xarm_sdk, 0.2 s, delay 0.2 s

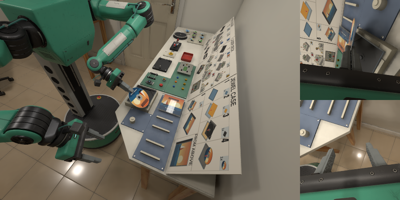R 570 -448 959, 51 26 -82, 45 -89 0, 70. L 533 -130 936, 87 1 -50, -50 -2 -87, 0. Base. Camera 782 -559 1426, -21 63 -75, 93 36 5
right.set_servo_cartesian([570.0, -447.8, 959.4, -179.8, -34.5, 26.6])
right.set_gripper_position(541)
left.set_servo_cartesian([533.0, -130.3, 935.8, -120.0, -0.7, -88.7])
left.set_gripper_position(2)
base.move(0.0, 0.0, 0.0)

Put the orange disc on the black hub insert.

right.set_servo_cartesian([569.9, -447.9, 959.0, -179.8, -34.5, 26.6])
left.set_servo_cartesian([528.2, -81.2, 938.6, -123.5, -0.5, -81.7])
left.set_gripper_position(0)
base.move(0.0, -0.2, 0.0)
